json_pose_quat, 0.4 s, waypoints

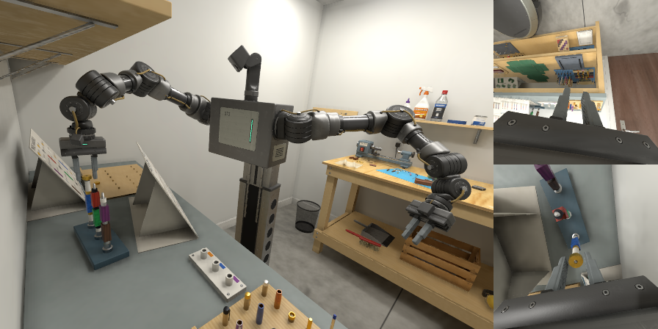R 667 -169 1065, 0 0 -100, 97 -23 0, 31. L 94 702 974, 59 -32 -74, 54 84 7, 22. Base. Camera 917 616 1341, -79 -55 -28, -59 80 9
{"right": {"position": [0.667, -0.169, 1.065], "rotation": [0.002, 0.786, 0.618, -0.001], "gripper": 0.031}, "left": {"position": [0.094, 0.702, 0.974], "rotation": [0.351, 0.275, 0.892, -0.071], "gripper": 0.022}, "base": [0.000, 0.000, 0.000]}

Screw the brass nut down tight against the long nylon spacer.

{"right": {"position": [0.667, -0.169, 1.066], "rotation": [0.002, 0.604, 0.797, 0.000], "gripper": 0.016}, "left": {"position": [0.094, 0.702, 0.975]}, "base": [0.000, 0.000, 0.001]}
